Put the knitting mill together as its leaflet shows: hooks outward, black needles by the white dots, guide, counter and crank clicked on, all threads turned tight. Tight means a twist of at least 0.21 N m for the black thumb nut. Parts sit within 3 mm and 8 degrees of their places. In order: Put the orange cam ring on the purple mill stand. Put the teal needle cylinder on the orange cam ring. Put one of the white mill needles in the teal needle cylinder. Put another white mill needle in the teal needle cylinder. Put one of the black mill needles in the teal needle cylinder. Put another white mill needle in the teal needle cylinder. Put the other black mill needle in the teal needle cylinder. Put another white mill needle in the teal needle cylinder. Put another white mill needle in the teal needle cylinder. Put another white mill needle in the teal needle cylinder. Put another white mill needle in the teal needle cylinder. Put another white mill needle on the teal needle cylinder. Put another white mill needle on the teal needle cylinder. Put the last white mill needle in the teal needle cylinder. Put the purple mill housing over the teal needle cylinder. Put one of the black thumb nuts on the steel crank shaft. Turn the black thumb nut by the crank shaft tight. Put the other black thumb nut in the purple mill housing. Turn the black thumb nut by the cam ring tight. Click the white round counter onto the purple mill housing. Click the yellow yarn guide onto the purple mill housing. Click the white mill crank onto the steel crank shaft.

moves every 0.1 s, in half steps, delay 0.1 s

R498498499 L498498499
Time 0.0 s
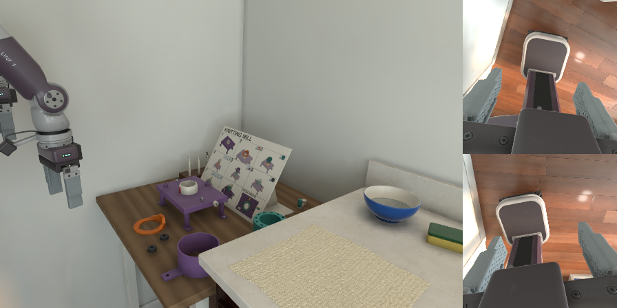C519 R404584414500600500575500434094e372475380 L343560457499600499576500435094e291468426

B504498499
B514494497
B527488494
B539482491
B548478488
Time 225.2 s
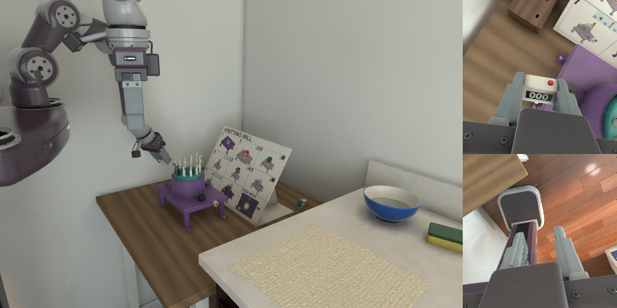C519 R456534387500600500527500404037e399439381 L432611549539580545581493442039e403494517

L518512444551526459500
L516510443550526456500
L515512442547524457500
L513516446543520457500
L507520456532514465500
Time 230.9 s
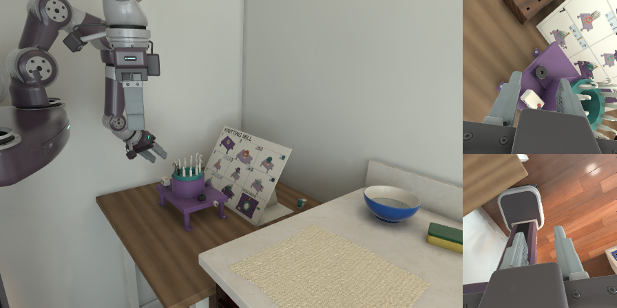C519 R457534387499600500527500404037e399439381 L429602538548576545588459475047e401488511

L520456531445446519500
L538462531448446518500
L554470531454448519500
L571480533471464521500
L578486537495486522500
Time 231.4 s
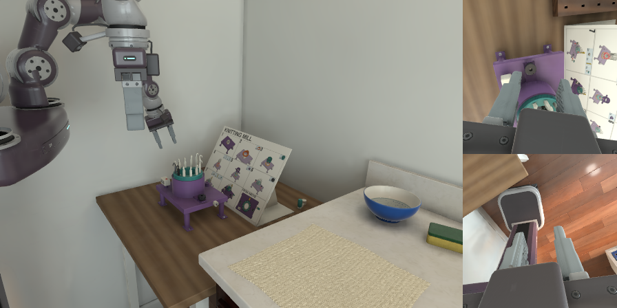C519 R456534387500600500527500404037e399439381 L438592546518597518589476538047e404474512

L575490537517518523500
L566492533534544522500
L558492528542556522500
L556490527545560522500
L561490530550558517500
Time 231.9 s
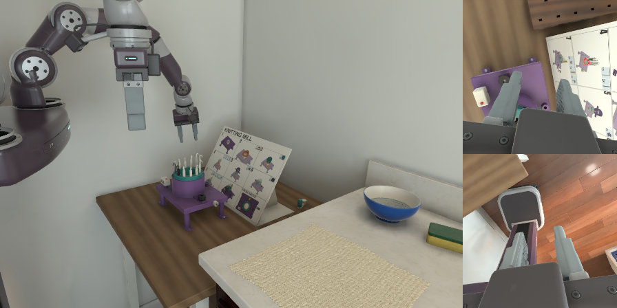C519 R457534387500600500527500404037e399439381 L457590556502595532598492517047e417483509

L566490533552554509500
L565490527547542497500
L558490519540530489500
L534492509525518491500
hold
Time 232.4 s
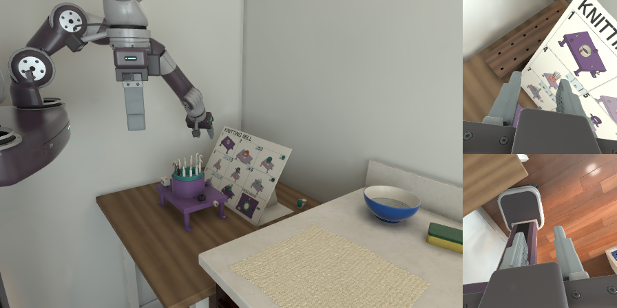C519 R457534387499600500527500404037e399439381 L473588564517574565597500474047e421495502

hold
hold
hold
L498500499
B499499495
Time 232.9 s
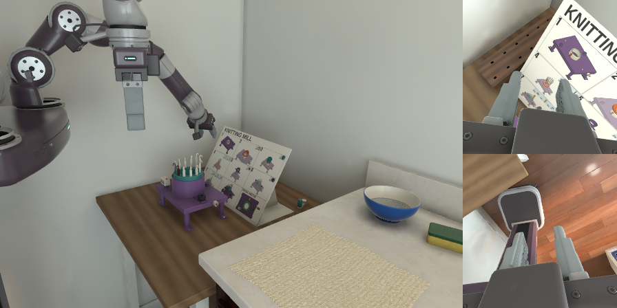C519 R457534387500600500527500404037e399439381 L475588564520571567596500471047e420497501

B498495482
B496491465
B494487451
B493485442
B493485440
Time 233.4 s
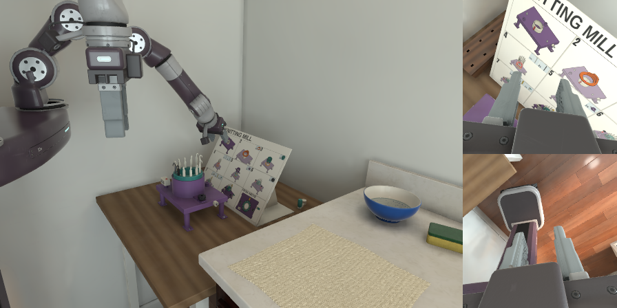C519 R451534372500600500515500401037e394439374 L490588546528571564592500460047e427497492

B494486445
B495489458
B497494474
B502500487
B512506483
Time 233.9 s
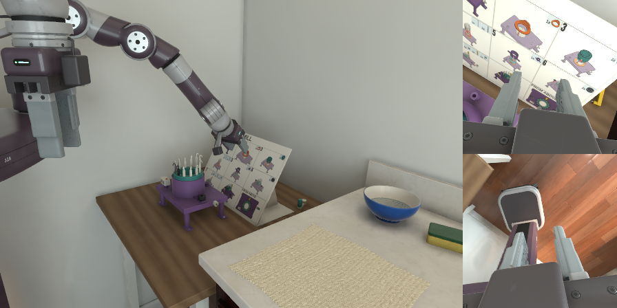C519 R441534351500600501500501400037e384439362 L506588517538571560584500446047e437497472

B524513468
B536519452
B544522443
B546522439
B542521444
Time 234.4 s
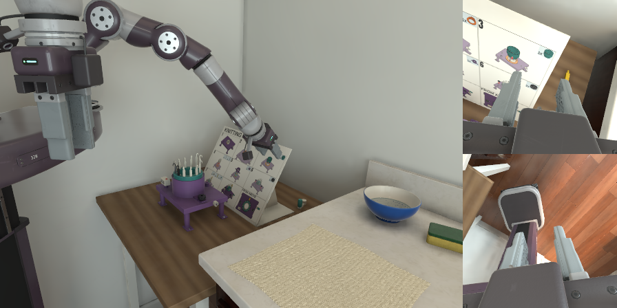C519 R448534348500600500484500401037e392439366 L538588502547571553575500434047e459497468

B533517455
B521511471
hold
hold
hold
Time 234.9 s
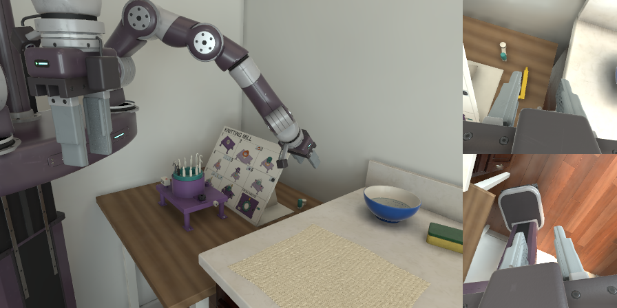C519 R453534344500600500473500404037e399439369 L560588486552571547567500426047e480496461

hold
hold
hold
hold
hold
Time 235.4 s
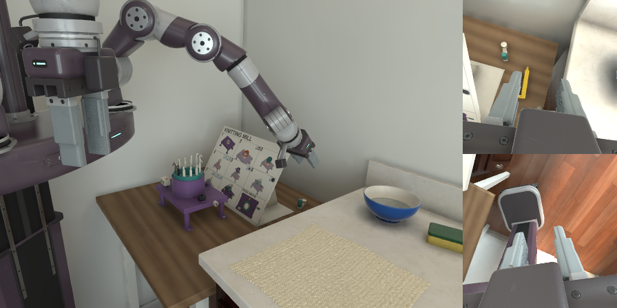C519 R453534344499600500473500404037e400439369 L560588486552571547567500425047e481497461

hold
hold
R500502500 L498502499
R500512500e503514499 L500512500e500514500
R498528499e500530500 L500528500e500530500
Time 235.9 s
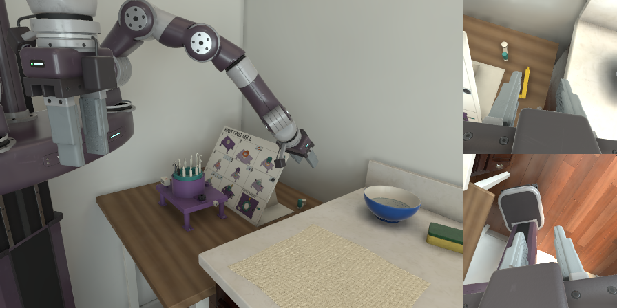C519 R453535344500600500473500404037e400439369 L560589486552571547567500426047e481497461

R496538500e500540500 L497538501e500540500
R497538501e500540500 L497536501e500540500
R497530501e500534500 L497526501e500532500
Re500518500 L498512499
hold
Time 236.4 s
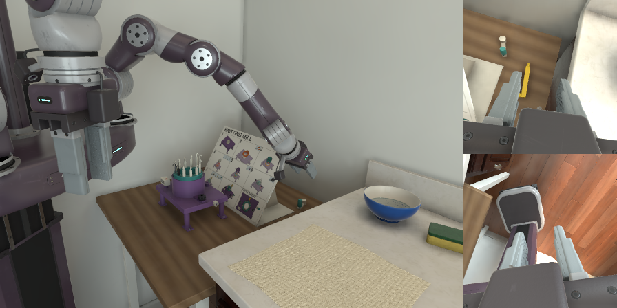C519 R453544344500600500473500404037e400448369 L560598486552571547567500425047e481506461

hold
hold
hold
L497528505500500500483
L495564509
L494594511501498498500
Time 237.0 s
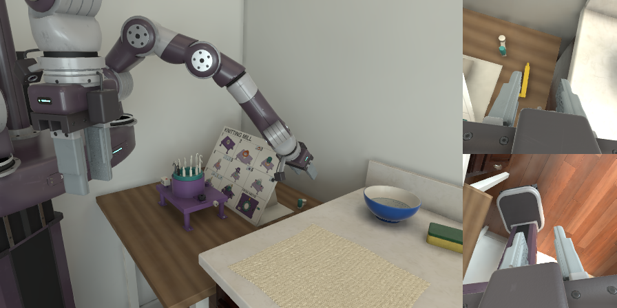C519 R452544344500600500473500404037e400448369 L560600486552571547567500426047e481509461

L495610513501498498500
L494618515
L493616514
L489602512
L491578509499500497500
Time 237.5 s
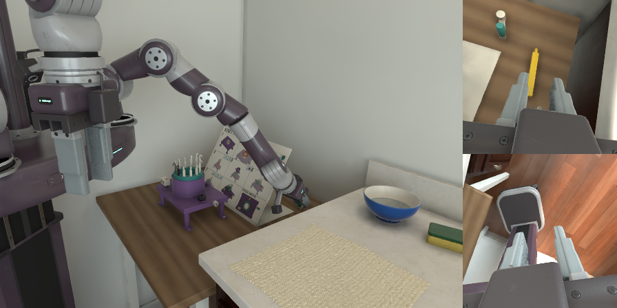C519 R453544344500600500473500404037e400448369 L559629490551571548568501427030e483536462

L495542504
hold
hold
L498498499500500500500
hold
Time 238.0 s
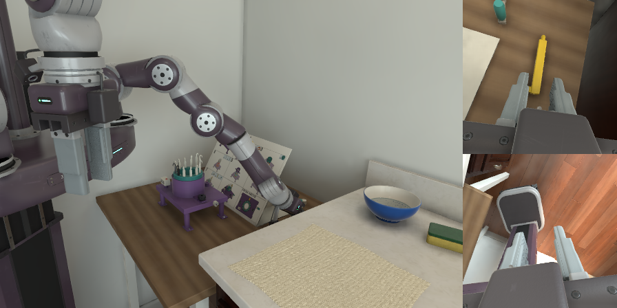C519 R453544344500600500473500404037e400448369 L558640491552571548568500427030e482547463

hold
L499510502
L502520505
L507528513
L512530515
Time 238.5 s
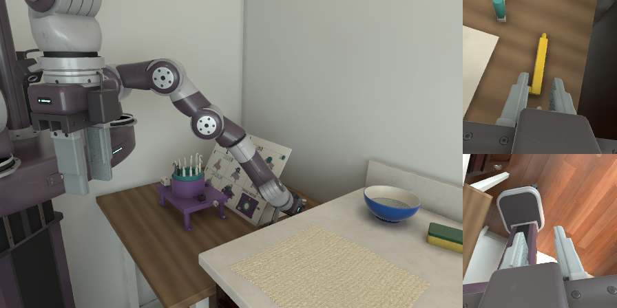C519 R453544344500600500473500404037e400448369 L558642492552571548568500427030e482550464

L512528515
L512522515
L507520513
L503514508
hold
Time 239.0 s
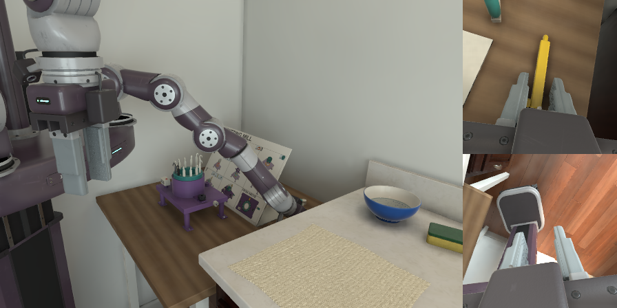C519 R452544344500600500473500404037e400448369 L562649496552570549568500427030e483559466

L497506501
hold
hold
L496502500500500500470
hold
hold
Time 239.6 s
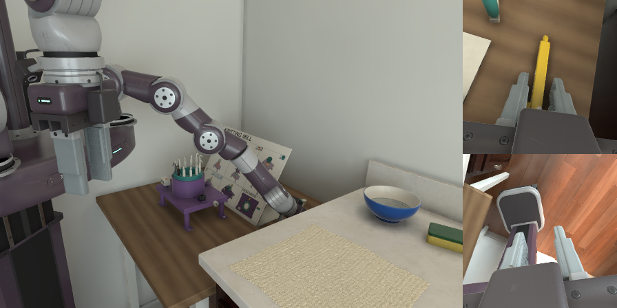C519 R453544344500600500473500404037e400448369 L563649496552570549568500427030e483560466

hold
hold
hold
hold
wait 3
L496482500499500502500
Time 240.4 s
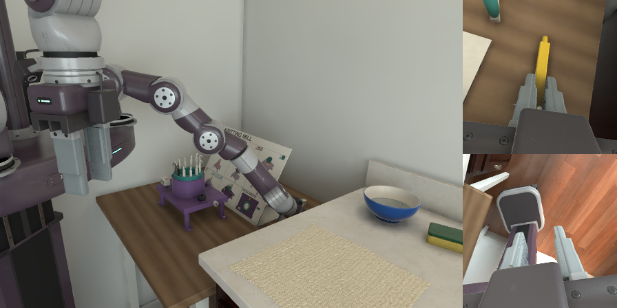C519 R452544344500600500473500404037e400449369 L563649496552570549568500427013e483560466

Re500502500 L491462495498498504500e514440499
L474440484494496511500
L453428469493494521500
L429426454489490533500
L411430442485486542500
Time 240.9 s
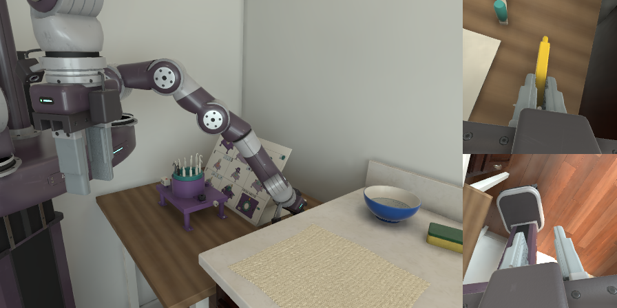C519 R453544344499600500473500404037e400449369 L558639493546576547569503428013e486542464

L401430434480484546500
L402432433479484548500
L400432432475484548500
L401430430470484545500
L402428428465484540500
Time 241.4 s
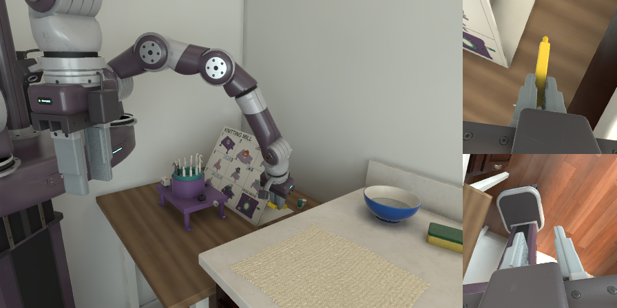C519 R453544344499600500473500404037e400449369 L534620475508593536574519435013e489509458

L403428426461482536500
L406428426456480531500
L409426425455478526500
L409422423452476522500
L410422421449476520500
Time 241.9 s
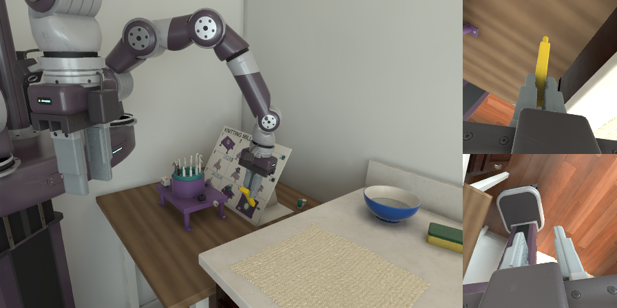C519 R453544344500600500473500404037e400449369 L509601456478597501579518441013e483487458

L412420422448474518500
L414420423449470516500
L416420424451470512500
L419420426453470507500
L433430438460472504500
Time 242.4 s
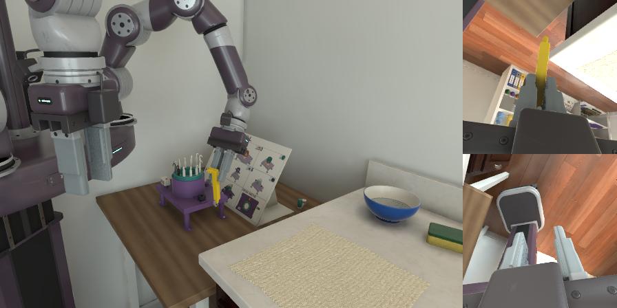C519 R453544344499600500473500404037e400449369 L487580435472584453590507458013e469471463

L446444451470478502500
L469468473482488500500
L489488492493496501500
hold
hold
